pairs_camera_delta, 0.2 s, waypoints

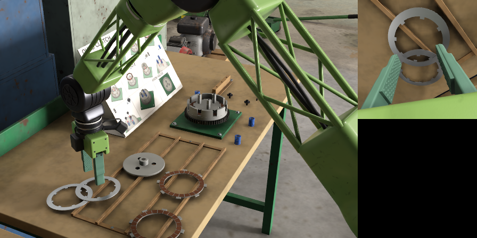R -216 144 1236, 0 88 48, 56 40 -73, 59. Base. Camera 765, 1 -88 -47

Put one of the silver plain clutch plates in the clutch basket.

position x=-2 y=+1 z=-2 rotation rx=-0.1 ry=+0.0 rz=+0.2
